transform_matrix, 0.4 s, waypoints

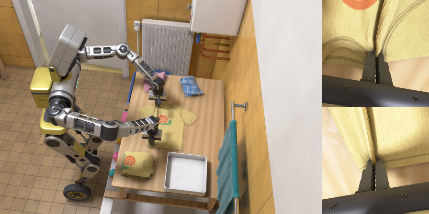R 532 -175 834, 0 0 -100, 100 -9 0, 4. L 563 117 834, 1 0 -100, -99 10 -1, 4. Base. Camera 529 -1216 2484, 3 62 -78, 100 1 4
right matrix: 0.094 0.996 0.000 0.532 0.996 -0.094 0.004 -0.175 0.004 0.000 -1.000 0.834; gripper: 0.004
left matrix: -0.103 -0.995 0.010 0.563 -0.995 0.103 -0.003 0.117 0.002 -0.011 -1.000 0.834; gripper: 0.004
base: 0.000 0.000 0.000

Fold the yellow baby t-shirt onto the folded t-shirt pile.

right matrix: 0.103 0.995 0.004 0.533 0.995 -0.103 -0.002 -0.176 -0.002 0.004 -1.000 0.850; gripper: 0.002
left matrix: -0.100 -0.995 -0.003 0.563 -0.995 0.100 0.001 0.118 -0.001 0.003 -1.000 0.850; gripper: 0.002
